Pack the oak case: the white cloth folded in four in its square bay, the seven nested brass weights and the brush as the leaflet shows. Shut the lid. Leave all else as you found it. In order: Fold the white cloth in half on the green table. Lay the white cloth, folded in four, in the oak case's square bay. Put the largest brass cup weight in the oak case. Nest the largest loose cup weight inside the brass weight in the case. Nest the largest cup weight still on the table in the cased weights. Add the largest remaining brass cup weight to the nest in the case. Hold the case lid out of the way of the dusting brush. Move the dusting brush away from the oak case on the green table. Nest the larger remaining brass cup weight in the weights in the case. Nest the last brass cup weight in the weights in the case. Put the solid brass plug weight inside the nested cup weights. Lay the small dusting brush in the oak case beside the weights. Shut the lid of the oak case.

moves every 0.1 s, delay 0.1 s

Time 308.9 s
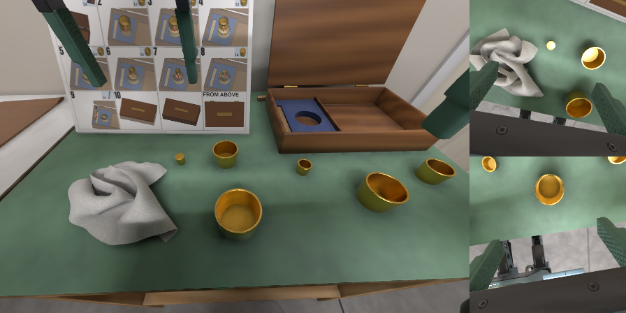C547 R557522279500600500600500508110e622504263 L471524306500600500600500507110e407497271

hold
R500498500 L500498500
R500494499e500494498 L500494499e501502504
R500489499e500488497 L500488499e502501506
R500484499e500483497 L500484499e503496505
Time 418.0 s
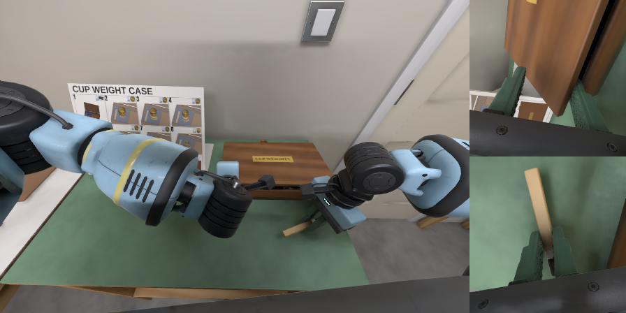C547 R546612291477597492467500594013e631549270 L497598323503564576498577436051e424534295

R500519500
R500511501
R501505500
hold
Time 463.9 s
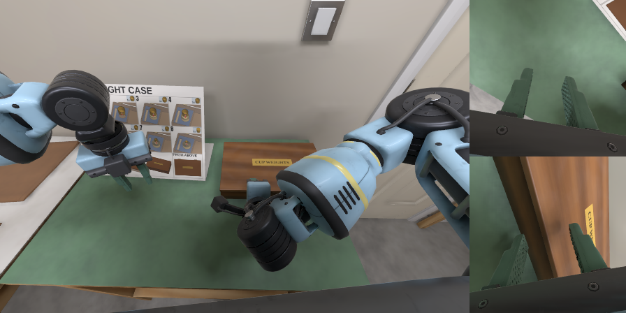C547 R512603313502565576502424565050e575541305 L442586308500600500591500542035e375533268

R504488485490503502500e505486498
R504487488487505503500e511476498
R504485488485505504500e514479495
R505483487484505504500e519486494
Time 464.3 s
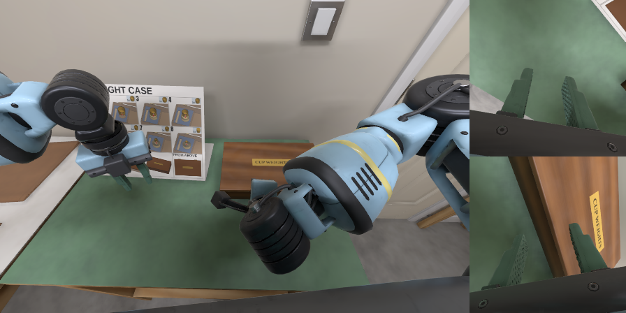C547 R514598306503576565508435575050e577536304 L442586308500600500591500542035e375533268

R506482487485505504500
R505482487486505504500
R503485489488504503500
R502489493491502502500
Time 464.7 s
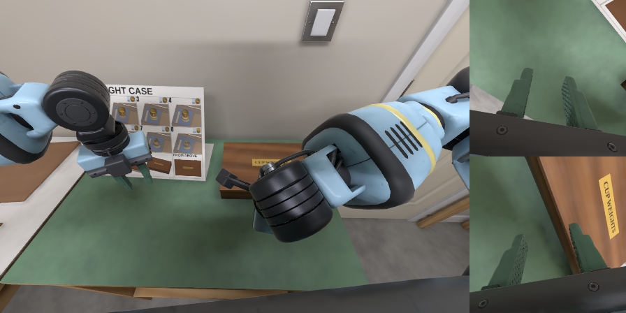C547 R516590300502588547518453587050e585531302 L442587308500600500591500542035e375533268

R501495497495501501500
R501498499
hold
hold
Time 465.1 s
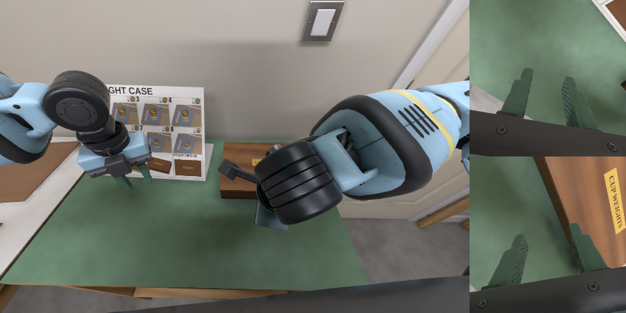C547 R516588299501591541519459589050e588530301 L442587308500600500591500542035e375533268

hold
hold
hold
hold
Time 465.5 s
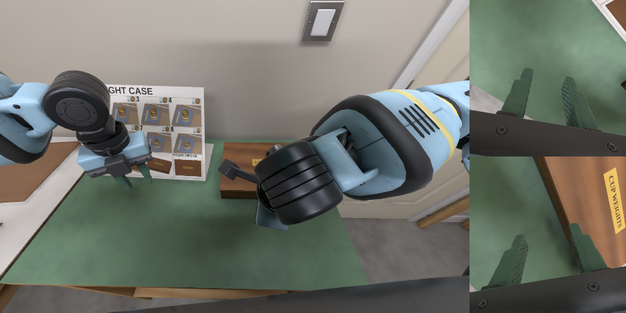C547 R517588299501591542519459589050e588530301 L442587308500600500591500542035e375533268

hold
hold
hold
hold
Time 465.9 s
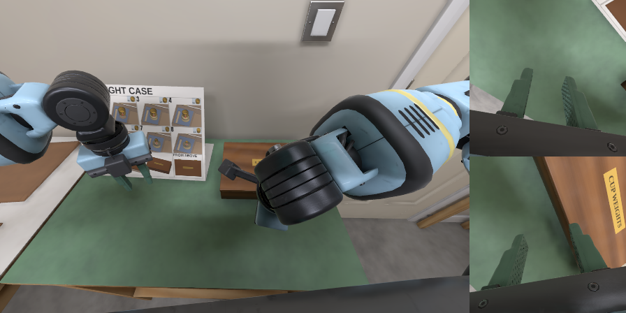C547 R517588299501591542519459589050e588530301 L442587308500600500591500542035e375533268

done
